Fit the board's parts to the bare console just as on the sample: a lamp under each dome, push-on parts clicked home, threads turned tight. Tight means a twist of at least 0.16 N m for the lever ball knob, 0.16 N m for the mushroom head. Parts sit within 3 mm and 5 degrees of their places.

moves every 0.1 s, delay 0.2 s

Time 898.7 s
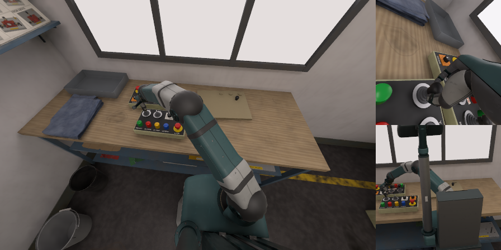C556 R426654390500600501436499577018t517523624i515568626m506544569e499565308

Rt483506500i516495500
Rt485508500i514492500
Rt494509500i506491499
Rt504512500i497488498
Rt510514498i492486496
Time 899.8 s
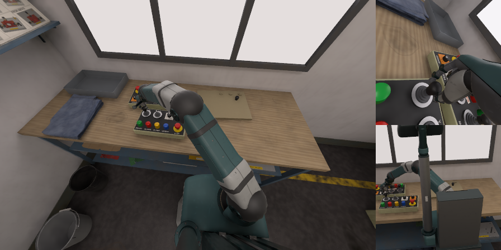C556 R426654390500600501436499577005t501532624i528559626m506544569e499565308

Rt518510497i493490495
Rt519511497i494489496
Rt520512498
Rt513513498i498489497
Rt507507498i499495498
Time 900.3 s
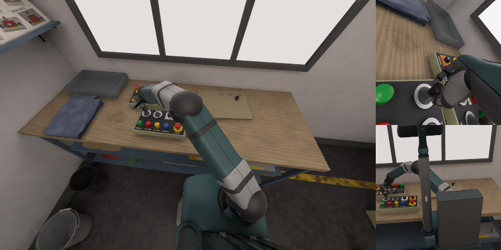C556 R425654389500600501435500576011t506527624i519562625m506544569e499565308

Rt502497500i497505500
R507499505t502493500i497508500
hold
R503499502t499496500
R499499500t498498500i500501500
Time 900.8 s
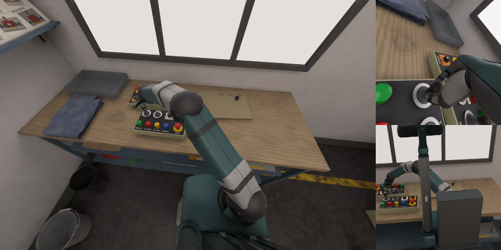C556 R426654390500600501436499577019t518523624i515568625m506544569e499565308

R499500499i501501500
Rt500501500i500501500
Rt500501500m500500502
Rt499501500i500501500
R500499500t499498500i500504500m500500502
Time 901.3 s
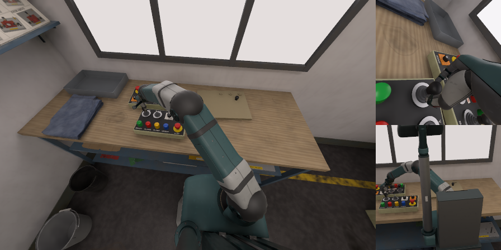C556 R426654389500600500436499577020t516522624i515570625m506544570e499565308

R503493501t499490500i500511500m500500502
R506484502500501500500m500500502
R518481505500503500500m500499503
R533485509500505500500
R548493513500507500500m500500501
R560499516499509500500
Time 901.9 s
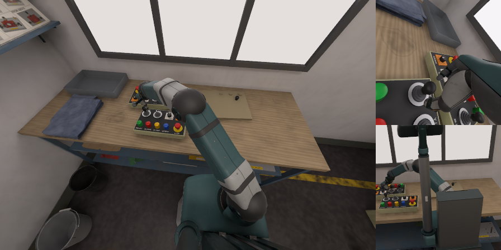C556 R431649391500600501438499579034t515513624i515581625m506543574e504559307

R566502517499511500500
R568503518500511500500
R568504518500511499500
R568504518500511499500
R568504518500512499500
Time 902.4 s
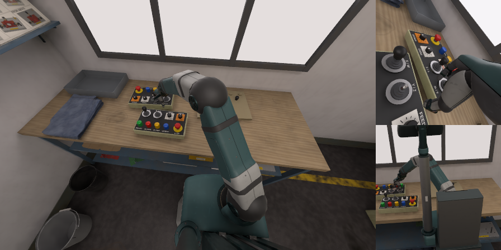C556 R459648398499600500451499587035t515512624i515581625m506544574e514553307

R568503518500512500500
R568503518499512500500
R569503518500512499500
R569503518500512499500
R569503518500512500500
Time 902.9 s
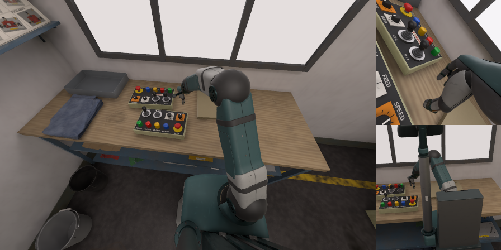C556 R496650407500600500473500596035t515512624i515581625m506544574e530549310

R568504518500512500500
R569504518500512500500
R569504517500512499500
R569503517500511499500
R568503517500511499500
